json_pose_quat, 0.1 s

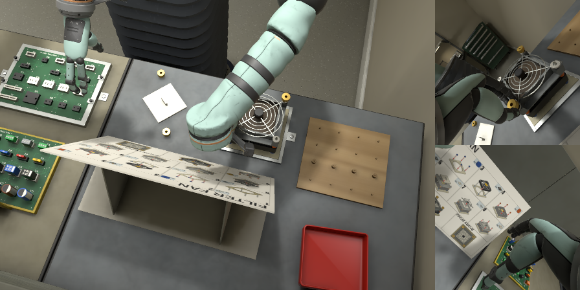R 462 15 245, 0 0 -100, 100 0 0, 81, tips 13 -10 103, 18 89 104, 3 90 105. L 443 300 99, 0 0 -100, 100 -8 0, 13, tips 12 -26 105, 20 -51 105, 6 -51 105. Base. Camera 843 374 933, -38 -10 -92, -25 97 0
{"right": {"position": [0.462, 0.015, 0.245], "rotation": [0.000, -0.708, -0.706, 0.001], "gripper": 0.081, "thumb": [0.013, -0.010, 0.103], "index": [0.018, 0.089, 0.104], "middle": [0.003, 0.090, 0.105]}, "left": {"position": [0.443, 0.300, 0.099], "rotation": [0.001, -0.734, -0.679, -0.002], "gripper": 0.013, "thumb": [0.012, -0.026, 0.105], "index": [0.020, -0.051, 0.105], "middle": [0.006, -0.051, 0.105]}, "base": [0.000, 0.000, 0.000]}

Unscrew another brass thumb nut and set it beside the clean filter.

{"right": {"position": [0.462, 0.015, 0.244]}, "left": {"rotation": [0.002, -0.539, -0.843, -0.001], "gripper": 0.000, "thumb": [0.015, -0.041, 0.101], "index": [0.019, -0.045, 0.103], "middle": [0.005, -0.045, 0.103]}}
